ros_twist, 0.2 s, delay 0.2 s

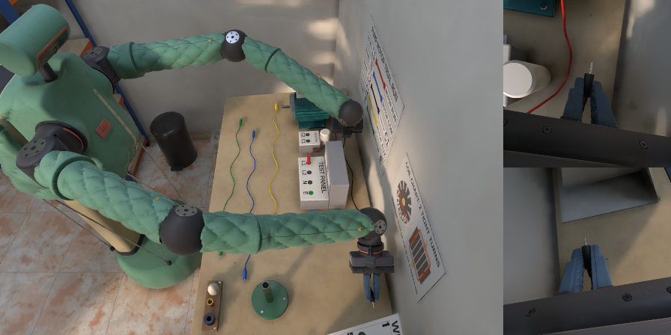R 1032 -541 867, 1 -71 -71, -100 -2 0, 12. L 1037 89 866, 5 40 -91, 100 -9 2, 11. Base. Camera 830 -833 1842, -13 61 -78, 99 5 -13

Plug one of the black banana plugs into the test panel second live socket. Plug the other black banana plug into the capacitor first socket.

right_twist: {linear: {x: -0.045, y: 0.032, z: 0.254}, angular: {x: 0.00, y: 0.00, z: 0.00}}
right_gripper: {position: 0.000}
left_twist: {linear: {x: -0.048, y: 0.004, z: 0.251}, angular: {x: -0.52, y: -0.29, z: 0.30}}
left_gripper: {position: 0.000}
cmd_vel: {linear: {x: 0.000, y: 0.000}, angular: {z: 0.00}}
